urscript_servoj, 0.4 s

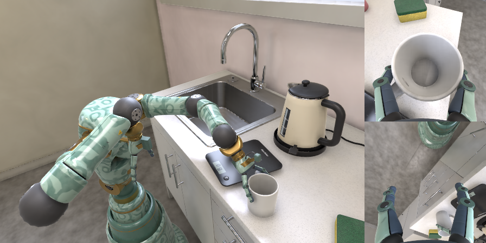R joints 131 55 -82 121 126 -109 -17, 289 -161 1075, 0 0 -100, 0 100 0, 83, tips 0 -50 96, 0 49 97. L joints 102 8 -85 67 64 -58 129, 591 -75 984, 65 -32 -68, -44 -90 0, 78, tips 0 48 96, 0 -41 97. Torso joints 287. Camera 616 -539 1508, -38 75 -54, 92 37 -13
servoj([2.2880, 0.9644, -1.4331, 2.1063, 2.2064, -1.9034, -0.2938]) # right
rq_move(0) # right
set_thumb([0.000, -0.050, 0.096]) # right
set_index([0.000, 0.049, 0.097]) # right
servoj([1.7722, 0.1450, -1.4840, 1.1685, 1.1152, -1.0110, 2.2553]) # left
rq_move(16) # left
set_thumb([0.000, 0.048, 0.096]) # left
set_index([0.000, -0.041, 0.097]) # left
set_torso([0.287])

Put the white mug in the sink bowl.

servoj([1.7780, 0.1465, -1.4794, 1.1685, 1.1212, -1.0170, 2.2505]) # left
rq_move(82) # left
set_thumb([0.000, 0.010, 0.096]) # left
set_index([0.000, 0.011, 0.081]) # left
